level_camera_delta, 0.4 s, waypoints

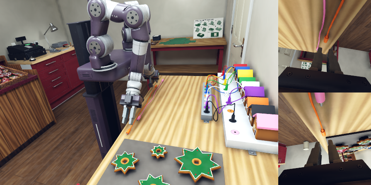R -103 454 653, -24 71 -66, 94 1 -33, 22. L 60 452 1117, 24 70 68, -94 0 33, 17. Base. Camera 1359, -5 43 90, 99 11 0

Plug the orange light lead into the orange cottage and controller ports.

R500538498500498500500 L498537497499500500500
